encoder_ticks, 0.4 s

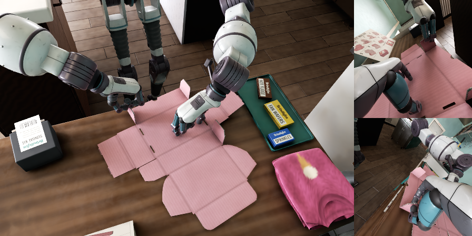R joints 60 63 -74 109 92 -44 -59, 546 -215 48, 18 2 -98, 2 100 2, 0, tips 24 44 133, 28 66 136, 8 54 93. L joints 49 17 -43 82 62 -73 -44, 679 -50 23, 1 0 -100, -15 99 0, 47, tips 21 -11 153, 21 -103 154, 9 -54 91. Torso joints 550. Base. Camera 1097 -327 835, -48 26 -84, 42 91 4
2731,2766,1203,3293,3096,1551,1374,0,24,44,133,28,66,136,8,54,93,2606,2237,1553,2981,2752,1218,1542,47,21,-11,153,21,-103,154,9,-54,91,550,0,0,2048

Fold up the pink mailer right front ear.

2779,2704,1215,3200,3176,1426,1377,0,26,58,127,31,52,127,8,53,89,2601,2236,1552,2970,2751,1227,1533,47,22,-12,154,21,-104,154,9,-54,91,549,0,0,2048
